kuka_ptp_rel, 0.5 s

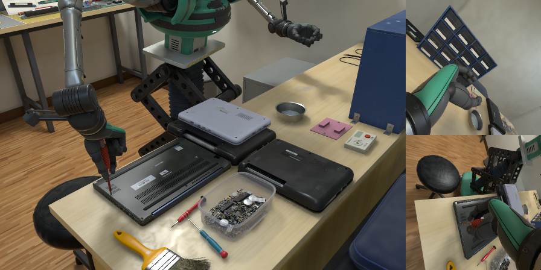R joints 12 113 -58 74 -32 78 4, 206 -647 90, 20 -9 -98, -52 84 -18, 10, tips 16 32 124, 24 58 125, 6 56 125, -10 43 56, -22 42 51. L joints -66 59 31 137 41 22 95, 363 212 207, 37 -93 -2, -93 -36 -3, 42, tips 15 -18 124, 23 -75 126, 6 -75 125, -10 -40 66, -21 -39 60. Torso joints 228. Base. Camera 764 -1092 584, -47 72 -51, 84 54 -2

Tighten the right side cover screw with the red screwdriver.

R: PTP_REL {A1 0.30, A2 0.15, A3 -1.27, A4 -0.29, A5 3.34, A6 -0.98, A7 4.62}
R: GRIP(0.6)
L: GRIP(42.0)
